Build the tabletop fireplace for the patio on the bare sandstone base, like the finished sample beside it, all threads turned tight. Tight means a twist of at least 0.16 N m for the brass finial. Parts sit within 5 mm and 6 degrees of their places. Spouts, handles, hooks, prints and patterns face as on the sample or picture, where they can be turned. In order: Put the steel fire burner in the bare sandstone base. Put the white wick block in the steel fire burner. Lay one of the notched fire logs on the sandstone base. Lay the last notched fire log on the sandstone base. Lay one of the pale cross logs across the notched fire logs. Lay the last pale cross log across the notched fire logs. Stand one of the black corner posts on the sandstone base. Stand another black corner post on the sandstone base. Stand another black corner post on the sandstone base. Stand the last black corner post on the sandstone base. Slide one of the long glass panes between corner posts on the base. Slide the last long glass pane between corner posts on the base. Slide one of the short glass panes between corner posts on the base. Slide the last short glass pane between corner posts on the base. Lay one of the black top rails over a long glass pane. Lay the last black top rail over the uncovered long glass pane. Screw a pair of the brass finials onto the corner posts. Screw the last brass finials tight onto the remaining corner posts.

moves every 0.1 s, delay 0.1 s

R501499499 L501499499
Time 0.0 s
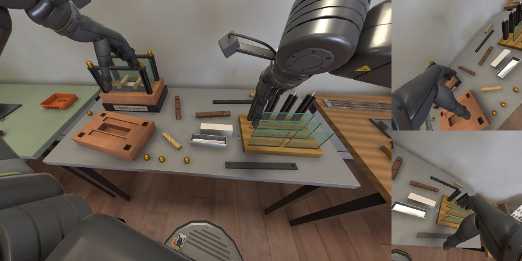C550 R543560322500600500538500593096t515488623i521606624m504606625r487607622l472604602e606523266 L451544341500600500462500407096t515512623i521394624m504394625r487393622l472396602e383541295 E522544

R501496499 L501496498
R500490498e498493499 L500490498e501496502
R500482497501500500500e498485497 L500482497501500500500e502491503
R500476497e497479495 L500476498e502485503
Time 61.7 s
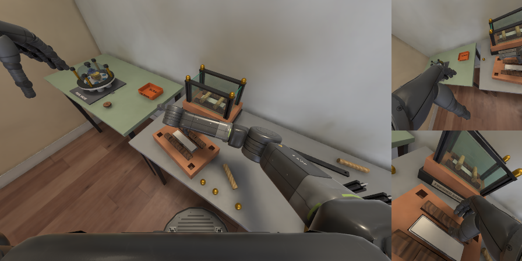C553 R497636358499600500564500577037t515520624i521572626m504572625r487573622l473575610e554590307 L413544326500600500500500400096t515512623i521394624m504394625r487393622l472396602e370548264 E500551

hold
R512493493500498500500t500496500i500505500m500505500r500505500l500505500e514497502
R525487486500496500500t500493500i500507500m500508500r500507500l500507500
R542488484500496500500
R554494483499496500500
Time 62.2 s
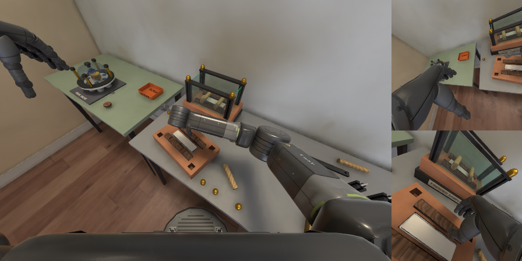C553 R504633355500600501561500579047t515516624i521578626m504578625r487578622l473581610e561590308 L413544326500600500500500400096t515512623i521394624m504394625r487393622l472396602e370548263 E500551

R562497484499497500500e562500487
R565499484500497500500e564496482
R566501485e563494477
R566502486500498500500
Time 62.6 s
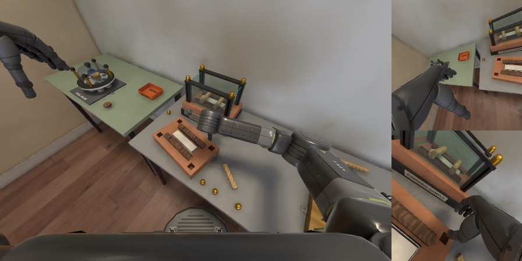C553 R529633348499600501558500582051t515514624i521580626m504580625r487580622l473582610e586590302 L413544326500600500500500400096t515512623i521394624m504394625r487393622l472396602e370548263 E500551

R566502487499498500500
R567502487499498500500
R568503487500498500500e554480458
R567503487500498499500e550475456
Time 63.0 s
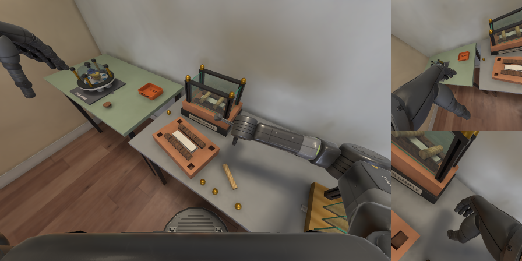C553 R559634343499600500555500583051t515514624i521580626m504580625r487580622l473582610e616584284 L413544326500600500500500400096t515512623i521394624m504394625r487393622l472396602e369548263 E500551

R567503487500498499500e544473453
R567503488500498500500e538472451
R567504488e532469452
R567504488500499500500
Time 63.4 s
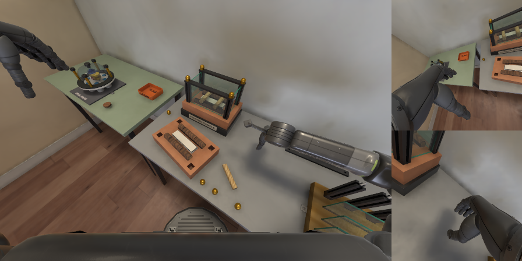C553 R583635338500600500553500585051t515514624i521580626m504580625r487580622l473582610e629575269 L413544326500600500500500400096t515512623i521394624m504394625r487393622l472396602e369548263 E500551

R566504488500499500500
R567504489500498500500
R566504489
R566504489500499500500
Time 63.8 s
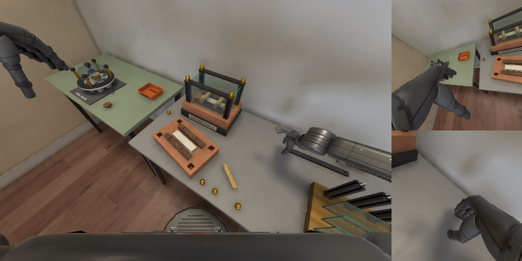C553 R614638333500600500551500586051t515514624i521580626m504580625r487580622l473582610e639560247 L413544326500600500500500400096t515512623i521394624m504394625r487393622l472396602e369548264 E500551

R566505489500499500500
R566505489500498500500
R566505490
R567505490
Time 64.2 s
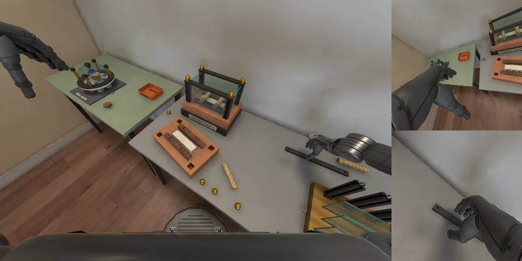C553 R642640328499600500549501587051t515514624i521580626m504580625r487580622l473582610e640552239 L413544326500600500500500400096t515512623i521394624m504394625r487393622l472396602e369548264 E500551

R565505490500499499500
R565506490500498499500
R559505492
R555505493501498500500
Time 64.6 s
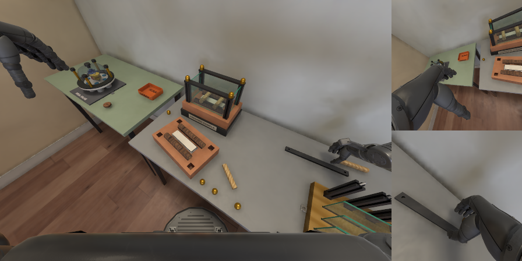C553 R669643324500600500548501588051t515514624i521580626m504580625r487580622l473582610e640552239 L413544326500600500500500400096t515512623i521394624m504394625r487393622l472396602e369548264 E500551

R550505494500498500500
R550506494500498499500
R546507495500498499500
R539508497500497499500
